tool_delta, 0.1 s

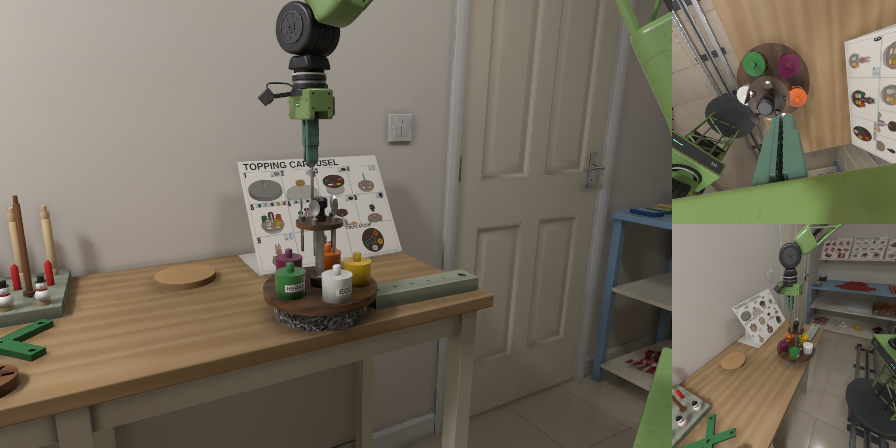R -48 90 866, 1 100 0, -41 0 91, 3. Base. Camera 376, 0 23 97, 100 0 0

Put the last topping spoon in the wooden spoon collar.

R499499508500500500497 B500500500
